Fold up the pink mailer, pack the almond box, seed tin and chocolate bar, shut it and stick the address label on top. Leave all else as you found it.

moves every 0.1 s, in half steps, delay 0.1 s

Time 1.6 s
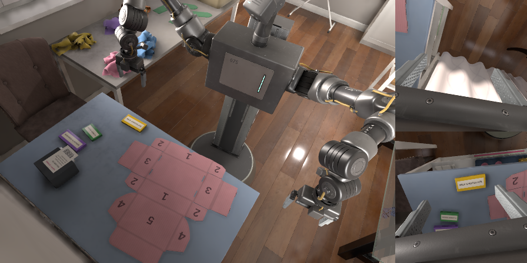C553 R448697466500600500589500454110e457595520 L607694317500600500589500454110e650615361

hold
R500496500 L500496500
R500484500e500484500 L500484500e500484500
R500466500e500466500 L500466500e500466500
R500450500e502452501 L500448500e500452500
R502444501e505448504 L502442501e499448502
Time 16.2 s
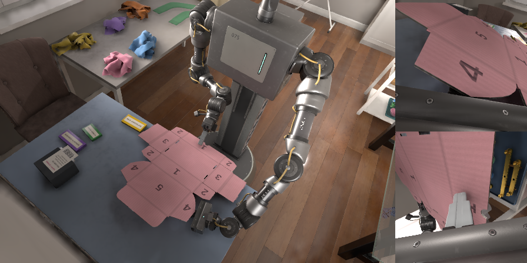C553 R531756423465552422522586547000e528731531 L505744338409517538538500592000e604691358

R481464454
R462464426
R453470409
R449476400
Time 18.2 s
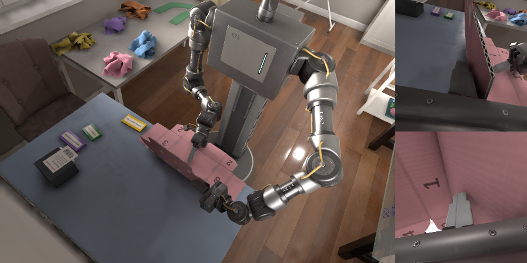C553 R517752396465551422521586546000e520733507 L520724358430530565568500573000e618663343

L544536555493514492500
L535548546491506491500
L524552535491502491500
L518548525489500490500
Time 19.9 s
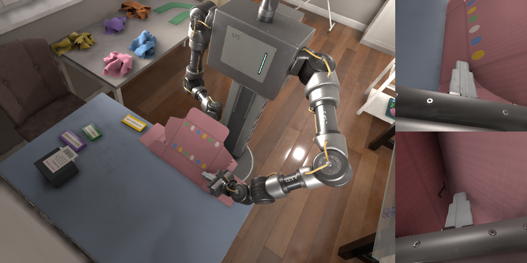C553 R517752396465551422521586546000e520733507 L532741374440552561571500570000e622660341

Re494478506 Le493496505
Re494470508 Le490492506
Re494466506 Le489492508
Re494462506 L499504502e488490510
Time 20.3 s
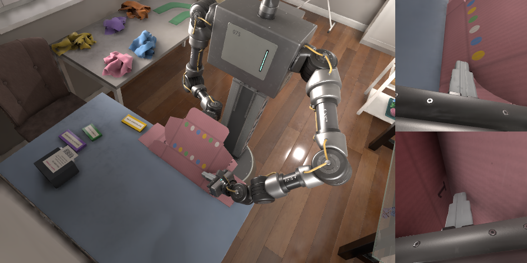C553 R517752396465551422522586546000e519730508 L532741374440552561571500570000e621659342

Re494458506 Le485490510
Re497456505 Le485488510
Re498454504 Le486488513
Re499456502 L500502500e486490513
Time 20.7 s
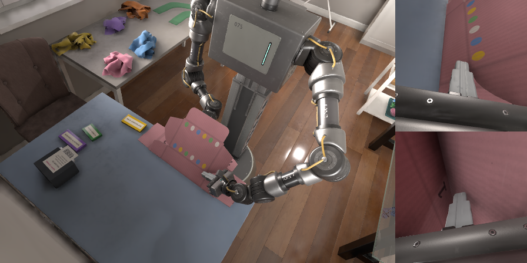C553 R517752396464551422522586546000e519722508 L532741375440551561571500570000e619656344

Re500458500 Le486490513
Re502464501 Le489490512
R501506503e503470499 Le490492511
Re503478499 L500500500e494494508
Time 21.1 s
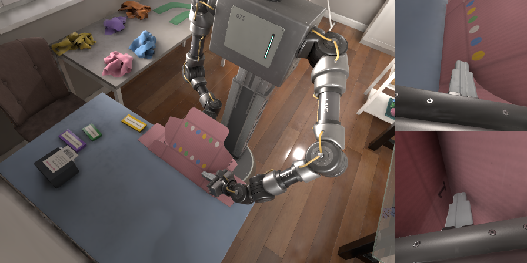C553 R517752396465551422522586546000e519713508 L532741375440551561571500570000e616654346

Le495496504
hold
hold
hold
L495494488504502505500
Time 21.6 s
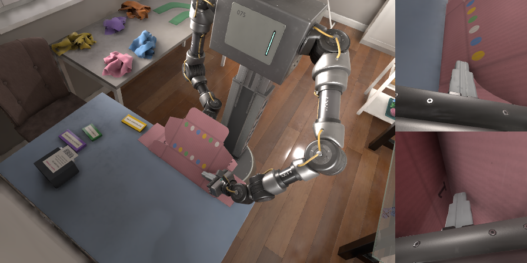C553 R517752396464551422522586546000e519710508 L532741375440551561571500570000e615653348

L487488477511504510500
L479488466515506515500
L475492462517506516500
L472500458515502515500
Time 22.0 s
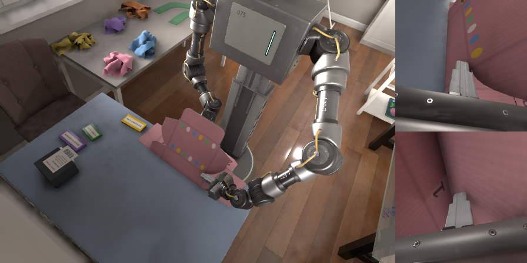C553 R517752396464551422521586546000e519710508 L530739371439544565573500568000e614656349

L468506458514496512500
L466518462512484511500
R503502508500500500500 L469528461509474509500
R516478533493498501500 L489538456497468494500
